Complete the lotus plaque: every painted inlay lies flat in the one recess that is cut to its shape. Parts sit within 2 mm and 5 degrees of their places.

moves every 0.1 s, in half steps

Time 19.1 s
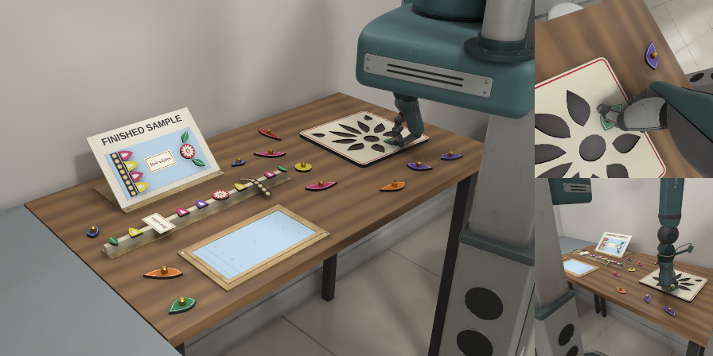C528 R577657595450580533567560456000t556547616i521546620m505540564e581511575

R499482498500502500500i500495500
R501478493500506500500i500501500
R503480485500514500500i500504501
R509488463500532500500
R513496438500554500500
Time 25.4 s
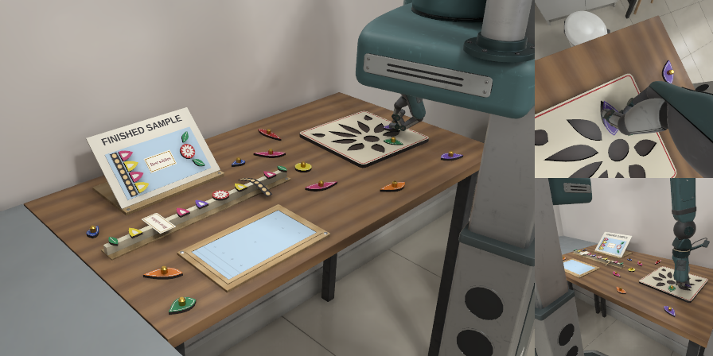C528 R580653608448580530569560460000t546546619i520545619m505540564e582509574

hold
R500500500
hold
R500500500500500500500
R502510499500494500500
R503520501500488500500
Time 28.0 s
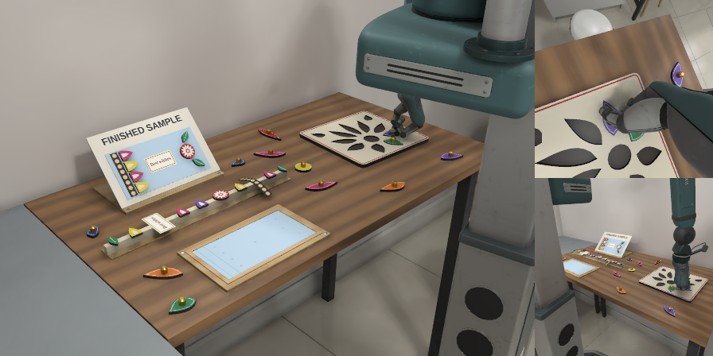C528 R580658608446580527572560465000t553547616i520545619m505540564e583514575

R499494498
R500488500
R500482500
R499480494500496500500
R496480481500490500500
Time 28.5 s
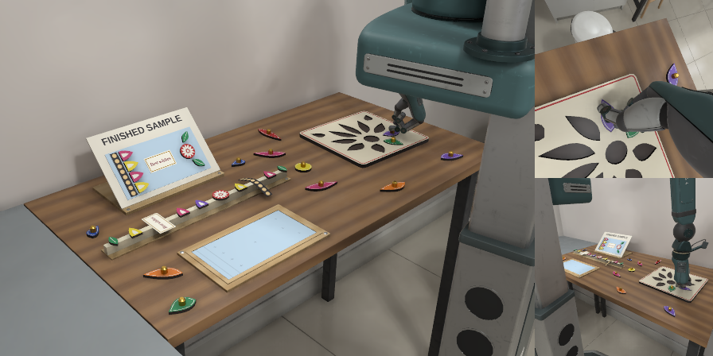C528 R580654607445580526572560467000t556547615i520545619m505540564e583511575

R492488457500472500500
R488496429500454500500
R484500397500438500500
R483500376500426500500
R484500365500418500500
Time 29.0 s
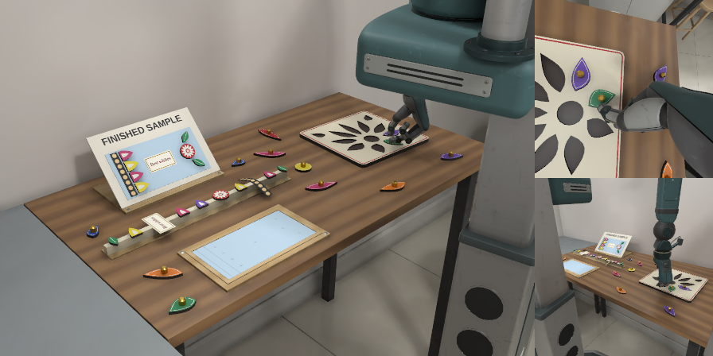C528 R576653582440580497580560506000t556547615i520545619m505540564e584506574

R485500362500418500500
R487500363500418500500
R491500365497420499500
R494502382497430499500
R496506403498444501500
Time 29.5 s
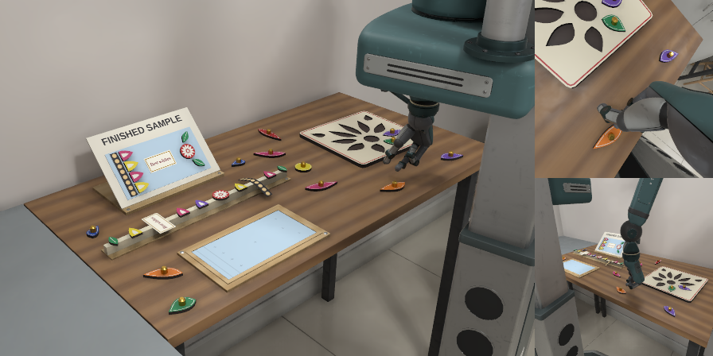C528 R574653547456580460559560554000t556547615i520545619m505540564e586508574

R498506439500464500500
R500506468500482500500
R500504488
hold
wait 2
Rt494500502
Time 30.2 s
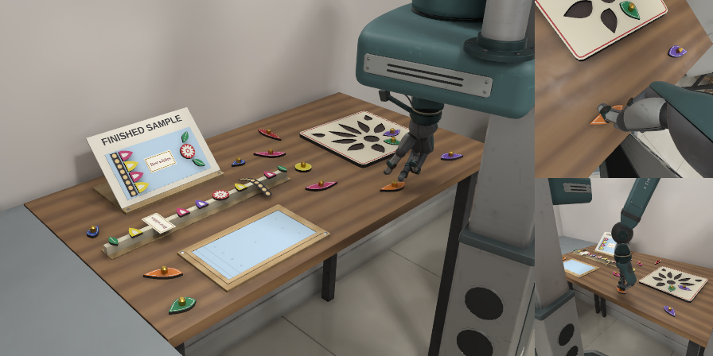C528 R574654541461580454552560561000t556547615i520545619m505540564e587512574

hold
hold
hold
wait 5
R500510500t500499500
R500520500
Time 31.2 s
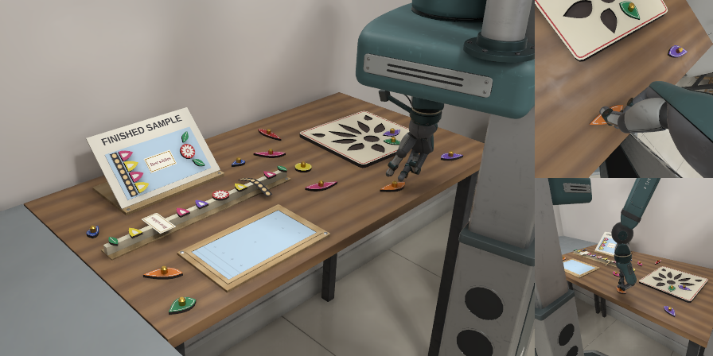C528 R574655541461580454552560561000t550547617i520545619m505540564e587513574

R500524500t500499500
R500522500t500499500
hold
R500504500
hold
hold
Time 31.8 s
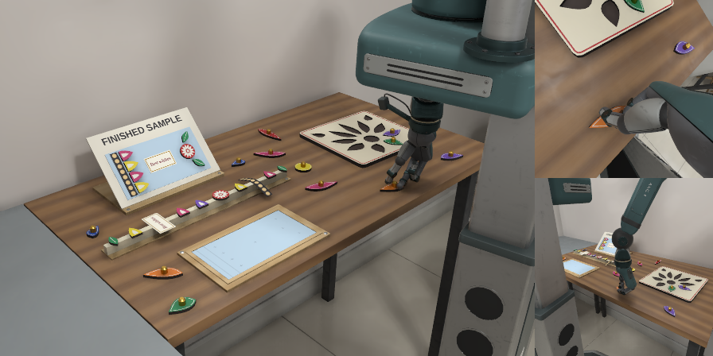C528 R574659541461580454552560561000t550546617i520545619m505540564e587517575

Rt497500501
hold
hold
Rt497500501
hold
hold
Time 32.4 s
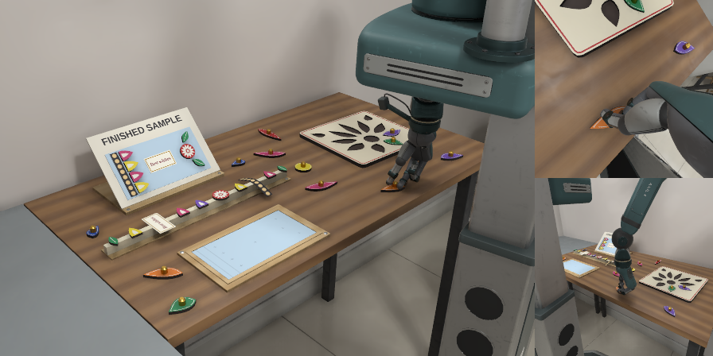C528 R574659541461580454552560561000t546546618i520545619m505540564e587517575

Rt497500501
Rt497501500
Rt497502500
hold
hold
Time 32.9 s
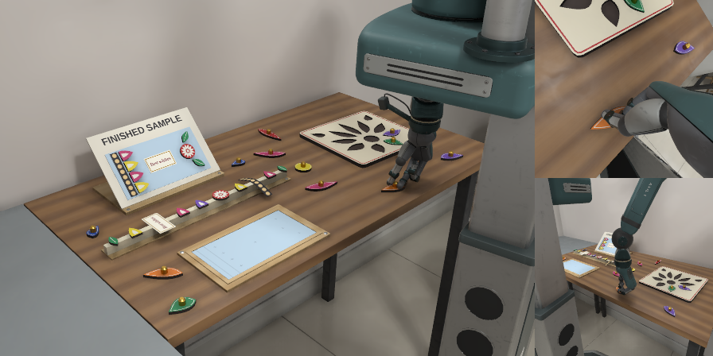C528 R574659541461580454552560561000t545546619i520545619m505540564e587517575

R498484505
R494468515
R485460538500502500500
R473464563500506500500
R464476591500510500500
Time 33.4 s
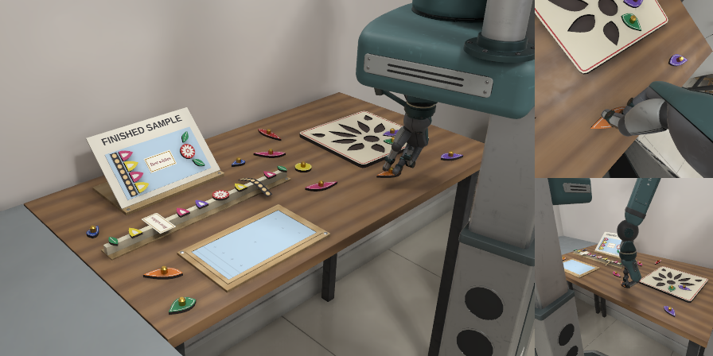C528 R571652548460580455553560560000t545546619i520545620m505540564e582508574

R458490609500516500500
R454498615500520500500
R454500618500522500500
R454500618500524500500
R454500615500524500500
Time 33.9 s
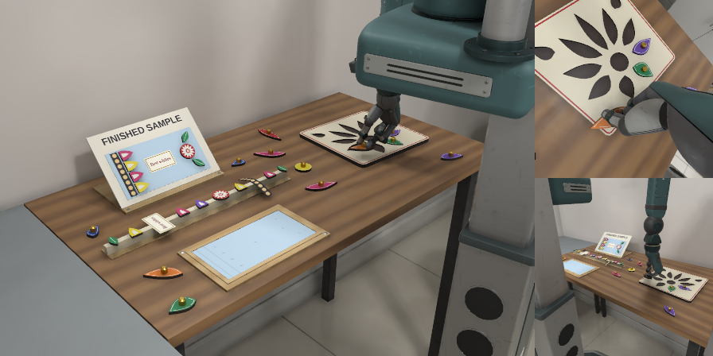C528 R559651578453580463562560550000t545546619i520545620m505540564e568504574

R461504602500522500500
R468508582500520500500
R480508555
R491508528500506500500
hold
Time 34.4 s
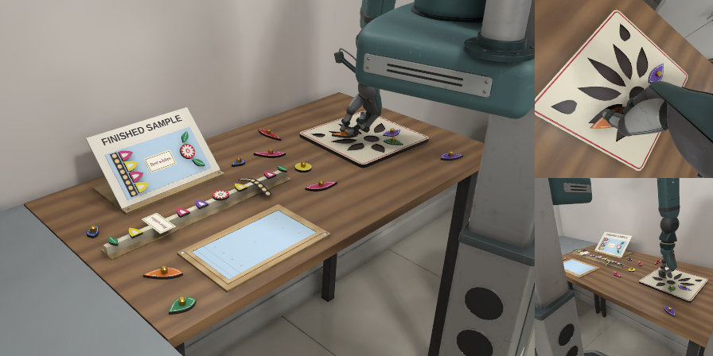C528 R552652596448580469569560540000t545546619i520545620m505540564e564508574

R499502503503502501500
hold
hold
R500510500
R498520501
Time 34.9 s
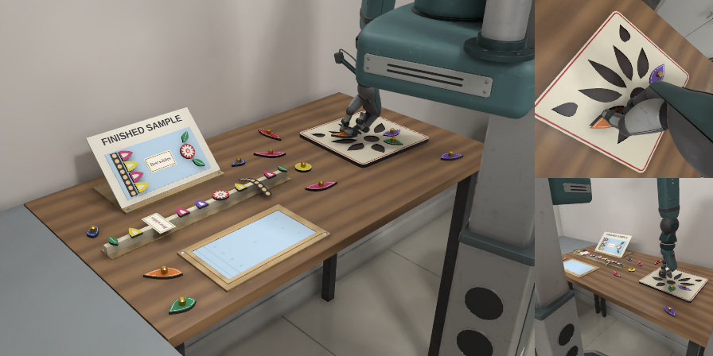C528 R552653597448580470569560540000t545546619i520545620m505540564e564509574

R498524501
R498518501
R500510500
R501506497
hold
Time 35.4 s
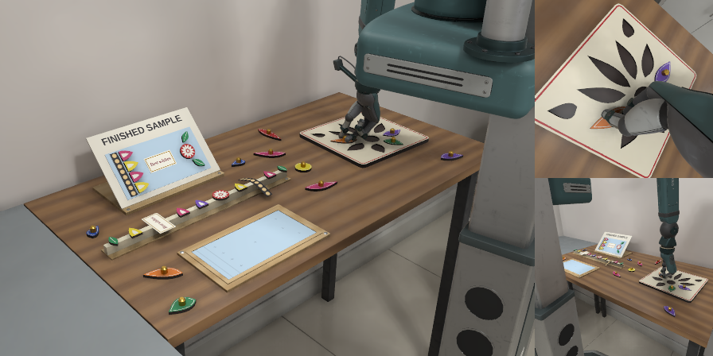C528 R551658597448580470569560540000t545546619i520545620m505540564e563513575

hold
hold
Rt501501500
hold
Rt500501499
Rt500501499
hold
Rt501500500
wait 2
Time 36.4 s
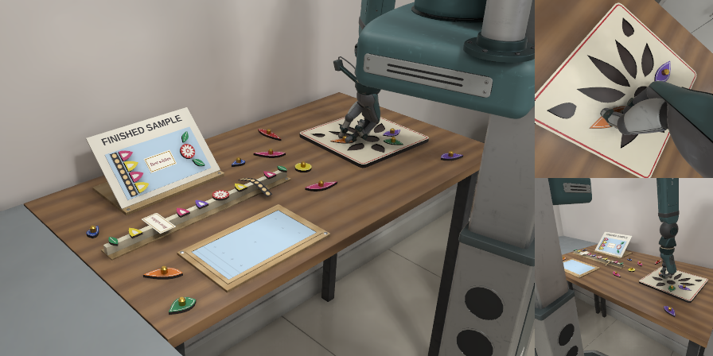C528 R552658597448580470569560540000t548546618i520545619m505540564e563513575

Rt501500500
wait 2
R502498499t508501497
R501494497t508501497
R497488495
R489482488
R473480469
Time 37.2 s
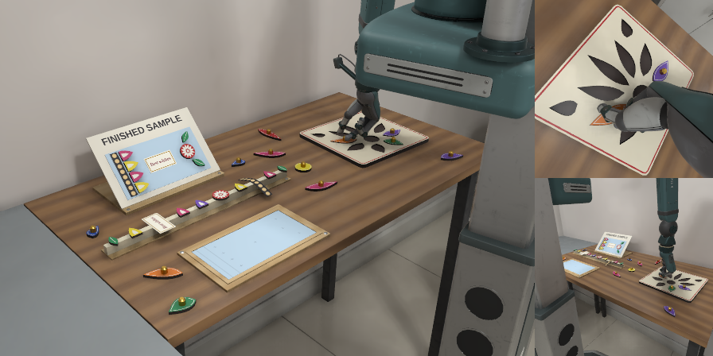C528 R551655596448580470569560540000t556547615i520545619m505540564e563511575

R457482451500502500500
R440488430
R429494418
R423500412500498500500
R423502412500496500500
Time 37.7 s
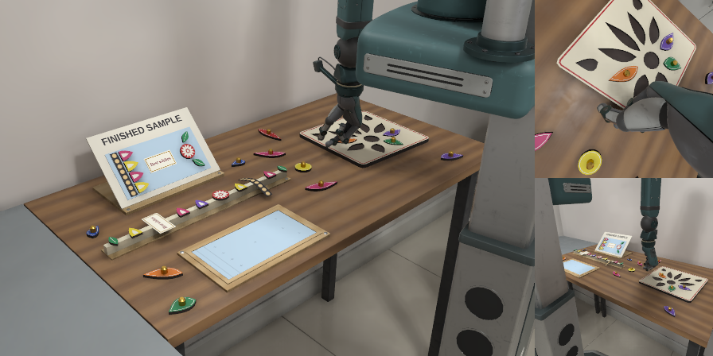C528 R535653578448580471569560540000t556547615i520545619m505540564e547506570

R434502422
R448504435497496499500
R468506459
R484506479500498500500
R494502494
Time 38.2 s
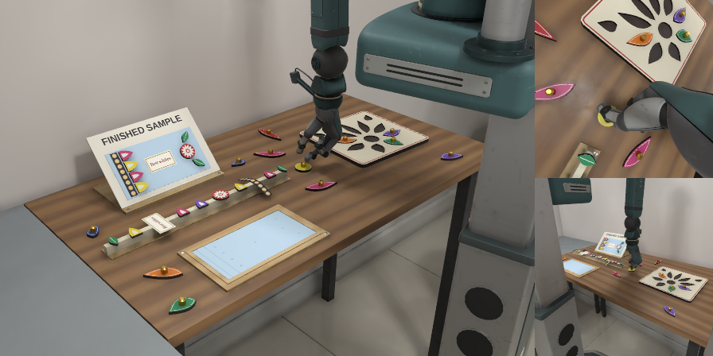C528 R523654564449580469568560542000t556547615i520545620m505540564e533506564

hold
hold
hold
Rt494500502
hold
hold
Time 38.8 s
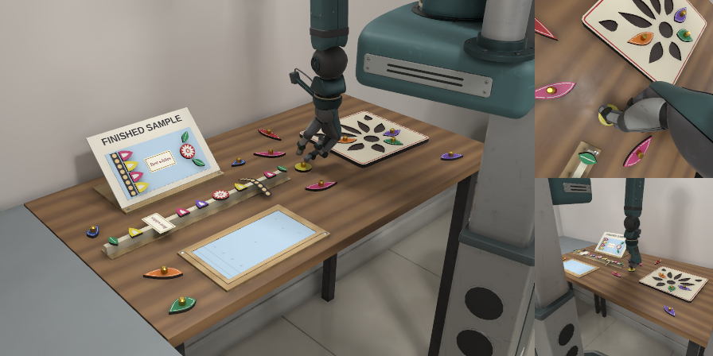C528 R523654564449580469568560542000t552547617i520545620m505540564e533506564

hold
hold
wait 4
R500512500t500499500
R500522500
R500526500t500499500
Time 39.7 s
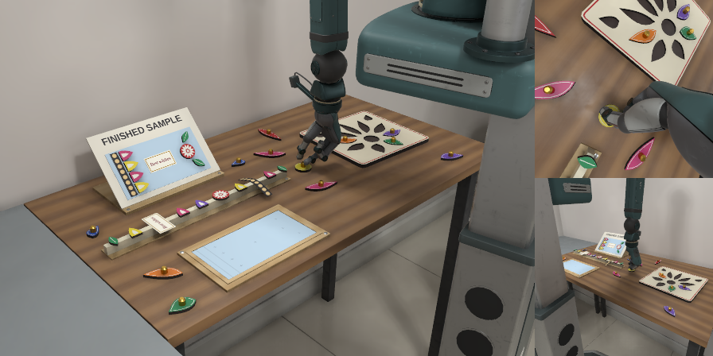C528 R523657564449580469568560542000t550547617i520545620m505540564e533509564

R500522500t500499500
Rt500499500
R500504500
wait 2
Rt497500501
hold
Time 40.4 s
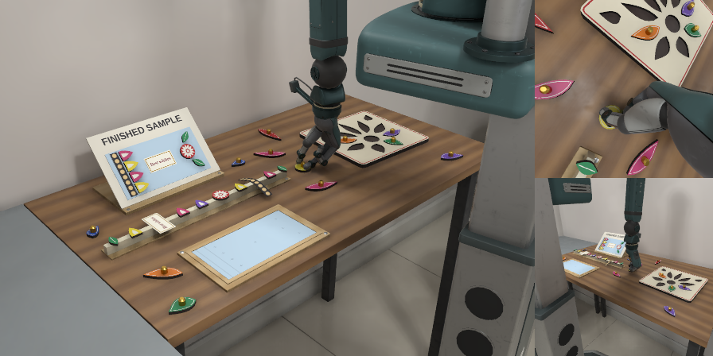C528 R523659564449580469568560542000t549545618i520545619m505540564e532512565

hold
Rt497500501
hold
hold
Rt497500501
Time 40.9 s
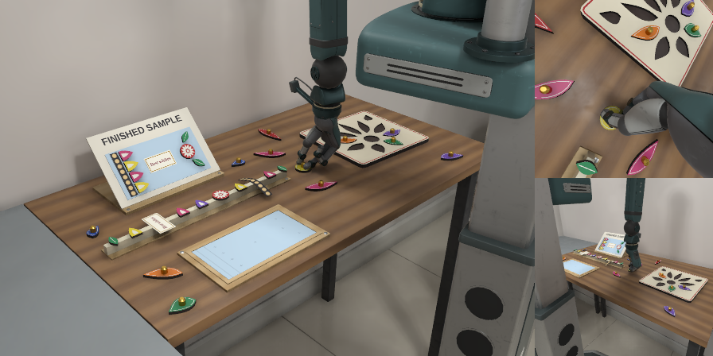C528 R523659564449580469568560542000t546545619i520545619m505540564e532512565

Rt497501500
Rt497503500
hold
Rt498502500
hold
R500498500
R500484500
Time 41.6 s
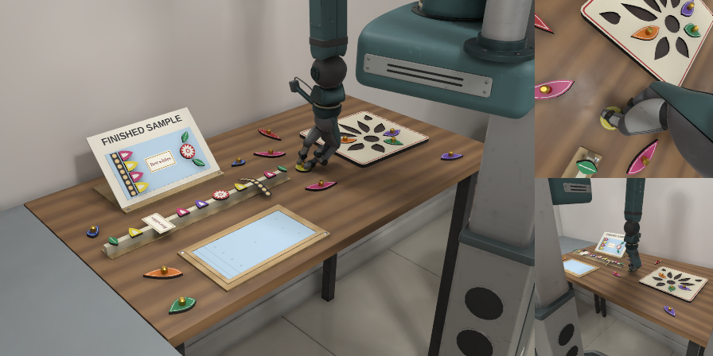C528 R523659564449580469568560542000t545546619i520545620m505540564e532511565

R500468500
R505460504500504500500
R514462513500512500500
R535476533500530500500
R561490555500550500500
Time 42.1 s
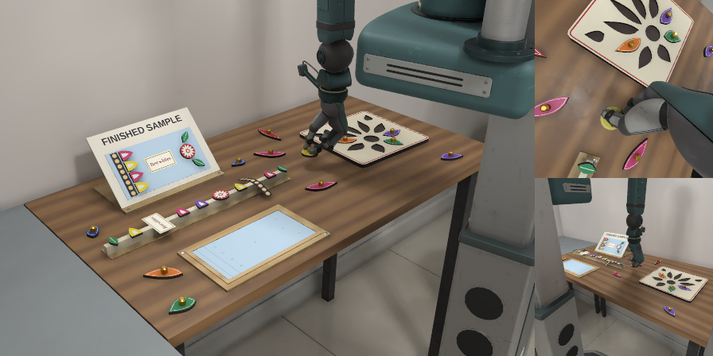C528 R528651568445580477573560532000t545546619i520545620m505540564e537503565

R586500576500568500500
R603500589500578500500
R611500592500582500500
R612502589500580500500
R600506577500570500500
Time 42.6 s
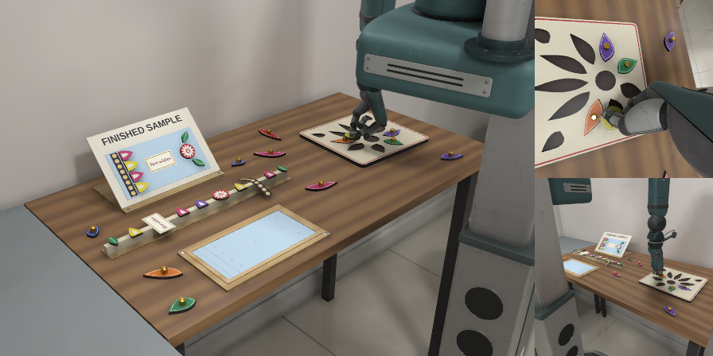C528 R555651592442580517577560478000t545547619i520545620m505540564e561504573

R583508562500556500500
R552510540500536500500
R526508522500520500500
R509506509
hold
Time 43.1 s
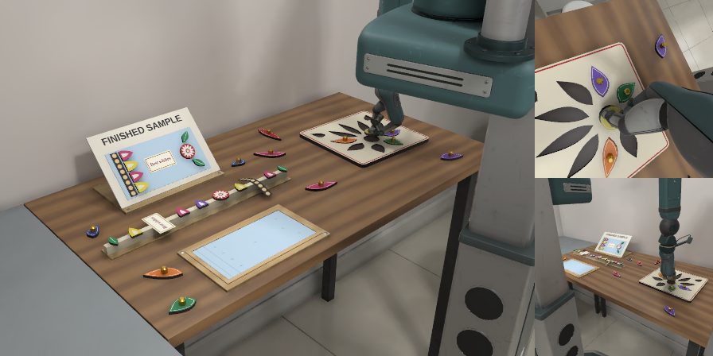C528 R565653600448580530569560460000t545547619i520545620m505540564e571507575

hold
hold
R500510500500498500500
R500520500500496500500
R500522500500496500500
R498518501
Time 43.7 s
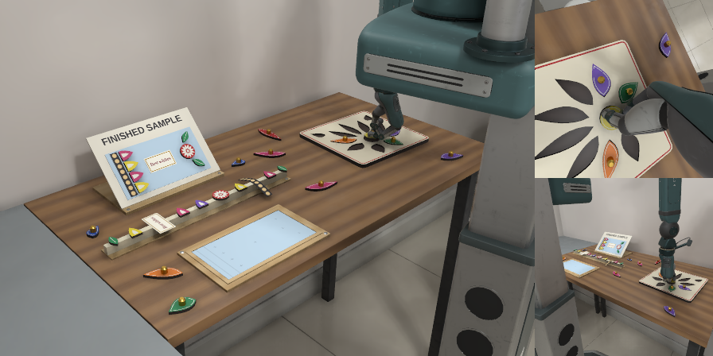C528 R565656600447580529570560461000t545547619i520545620m505540564e571510575

R500510500
R500506500
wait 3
Rt501501500
hold
hold
